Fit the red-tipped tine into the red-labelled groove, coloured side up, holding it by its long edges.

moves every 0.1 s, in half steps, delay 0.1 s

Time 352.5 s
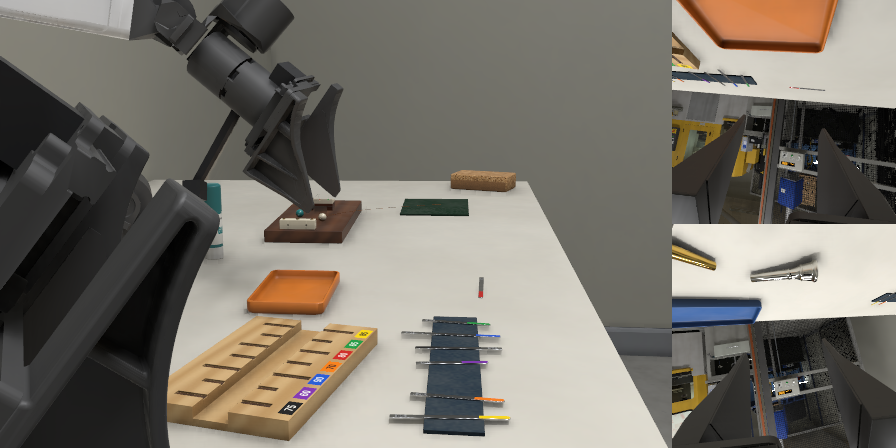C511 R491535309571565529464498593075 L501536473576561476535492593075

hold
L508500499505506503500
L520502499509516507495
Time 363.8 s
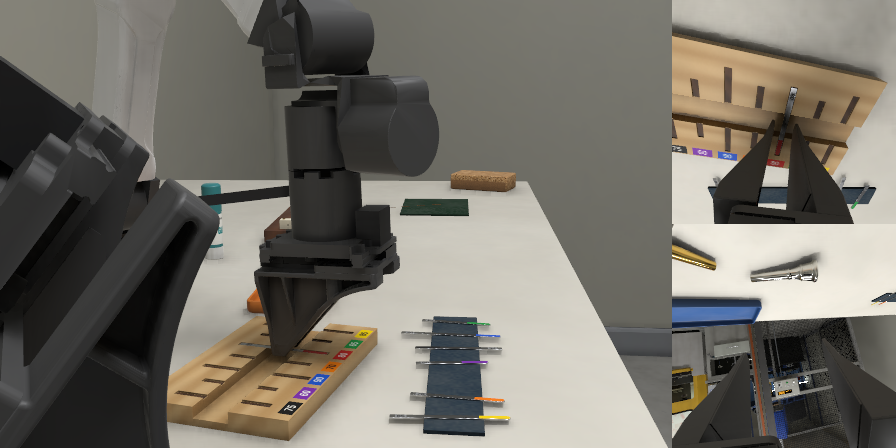C511 R491535309571565529464498593075 L492558416505600498536500593020

L500454498492500487500
L504450497484500474506
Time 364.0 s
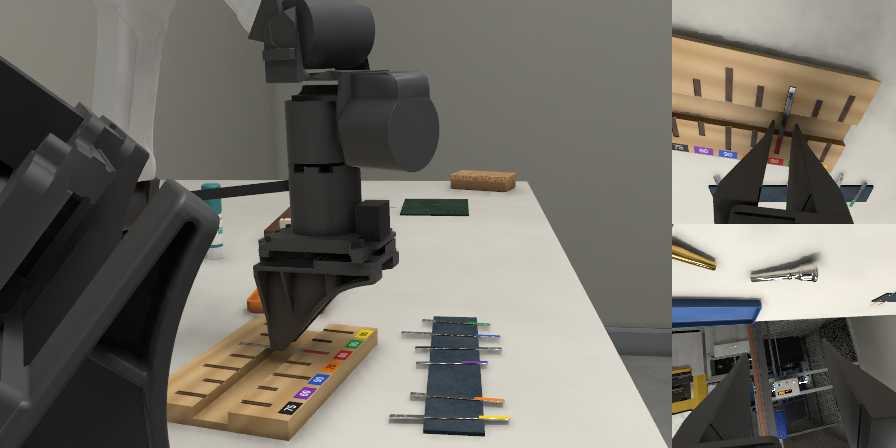C511 R491535309571565529464498593075 L492555417506600498536500593026

L498452500479500467500
L492458503479500467504
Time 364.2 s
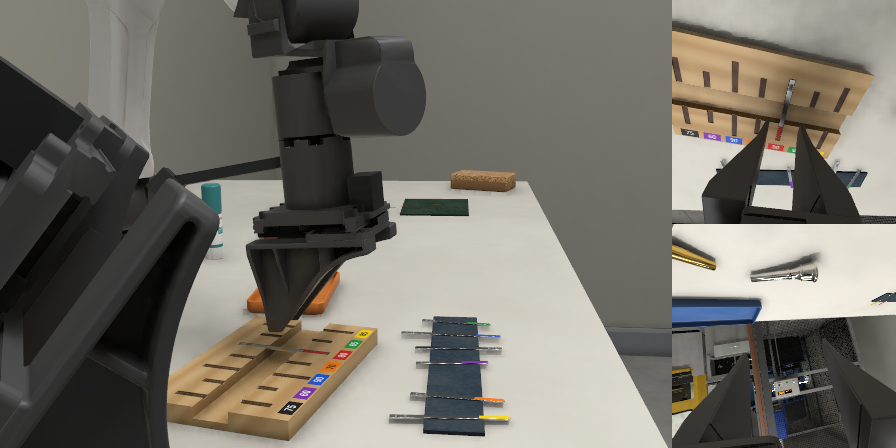C511 R491535309571565529464498593075 L492550416516598492536502593030

L487462508482500468500
L483464510482500468504
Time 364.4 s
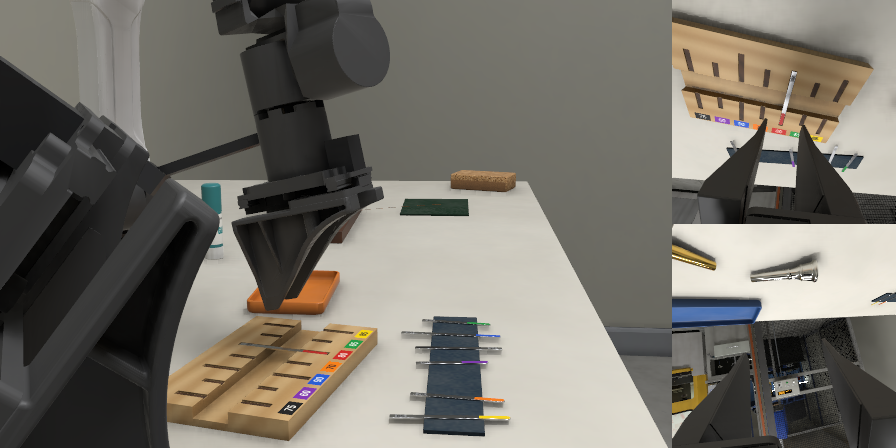C511 R491535309571565529464498593075 L492546417527595485536505593034

L480466513482500468500
L478468513481500466504
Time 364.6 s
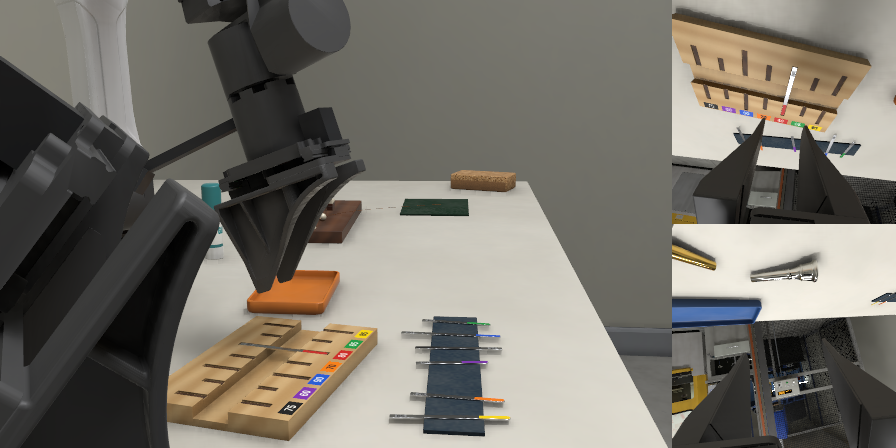C511 R491535309571565529464498593075 L490542418537590479537507593038

L474472516479500467500
L472476516480500468503
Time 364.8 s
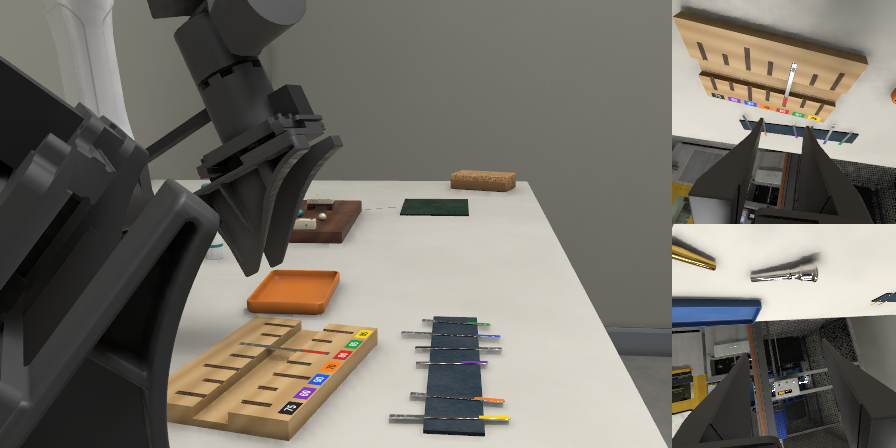C511 R491535309571565529464498593075 L488539419547584473538509592042

L476480515484498472500
L480486513487498476500
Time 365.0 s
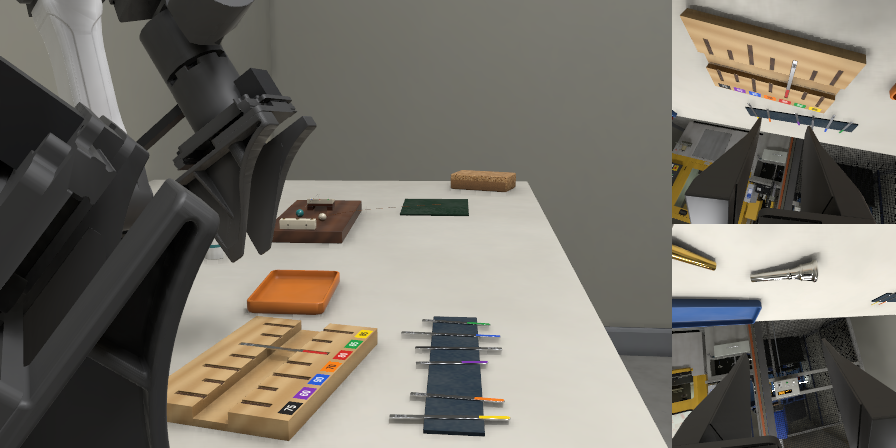C511 R491535309571565529464498593075 L485536421556576467539511591045

L487492510
L495498505495500495500
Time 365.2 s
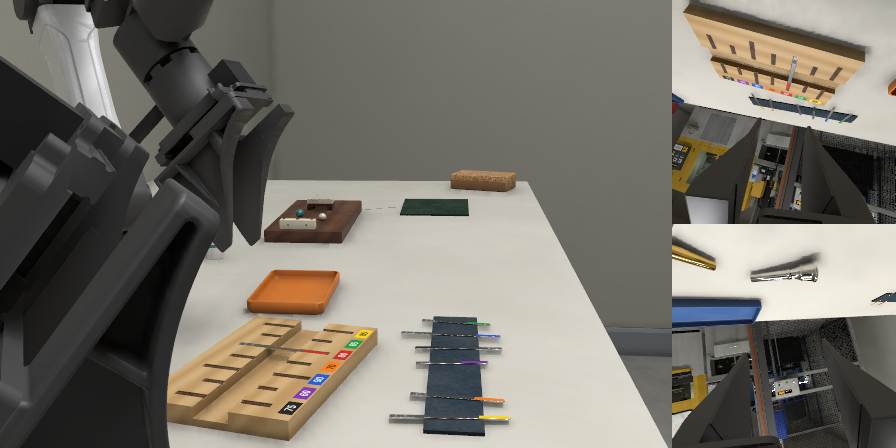C511 R491535309571565529464498593075 L483535422561570464539512591045

hold
hold
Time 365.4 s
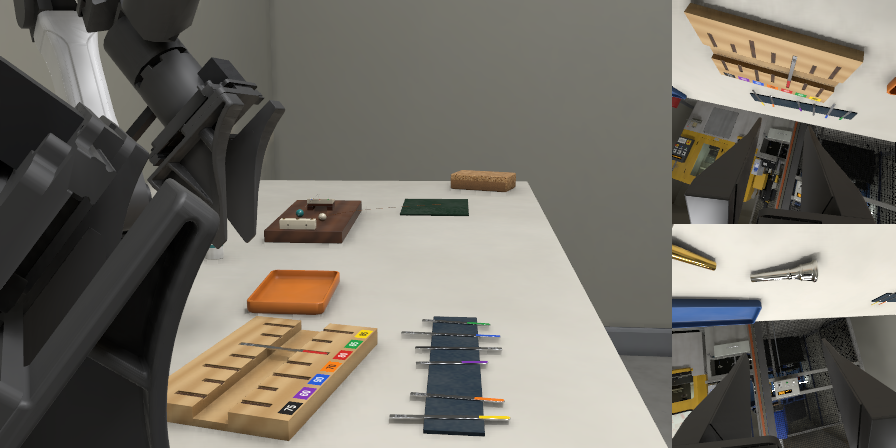C511 R491535309571565529464498593075 L483535422562570464540512591045

hold
hold
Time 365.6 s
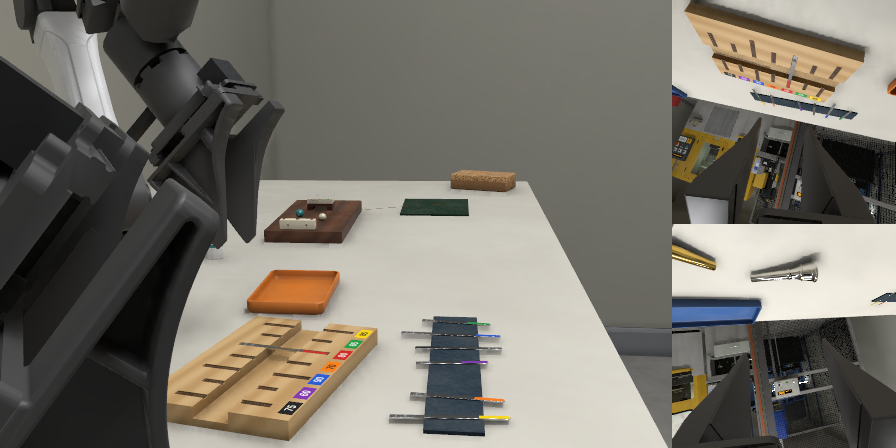C511 R491535309571565529464498593075 L483535422562570464540512591045

hold
hold
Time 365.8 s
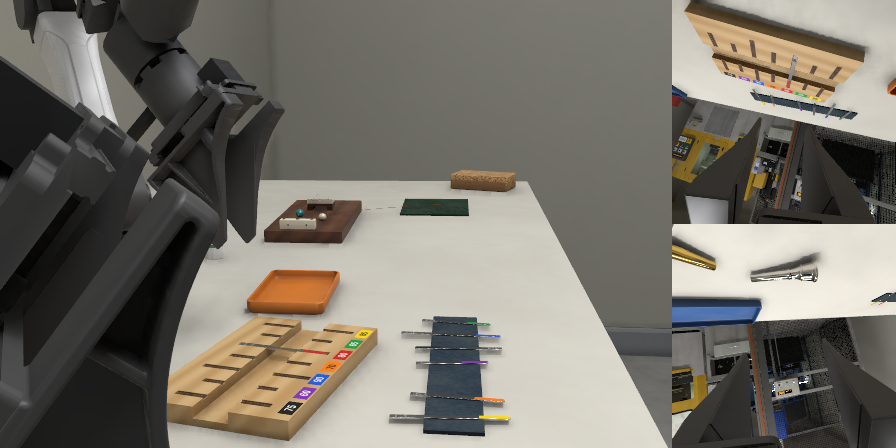C511 R491535309571565529464498593075 L483535422562570464540512591045

hold
hold
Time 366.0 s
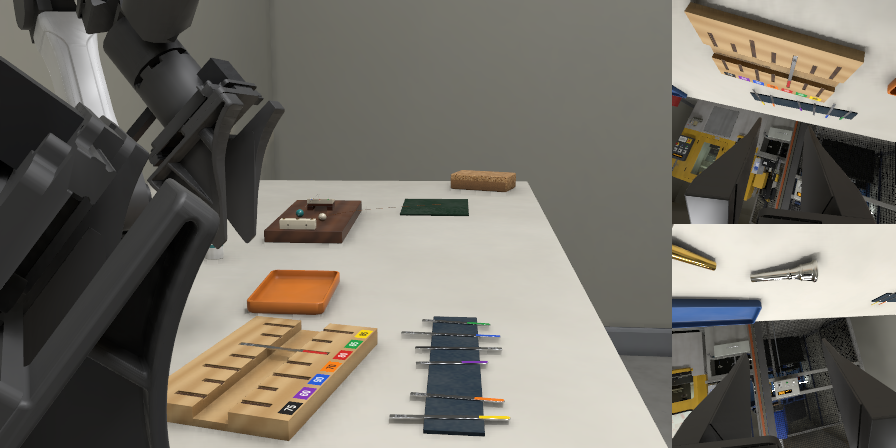C511 R491535309571565529464498593075 L483535422562570464540512591045

hold
hold
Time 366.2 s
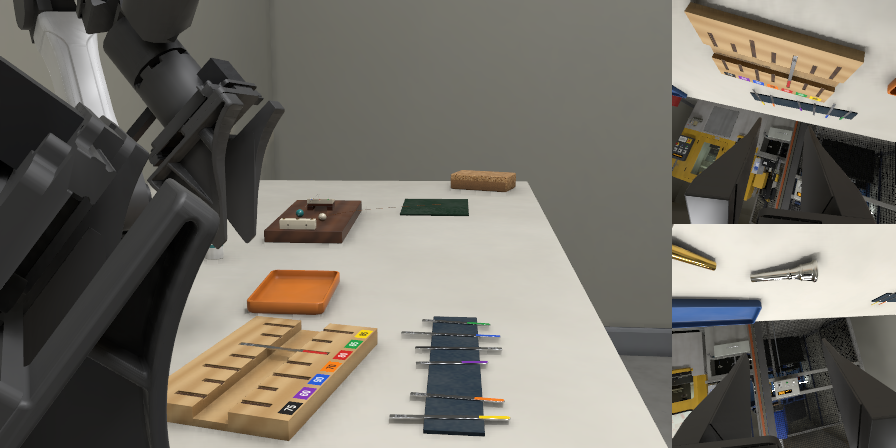C511 R491535309571565529464498593075 L483535422562570464540512591045

done
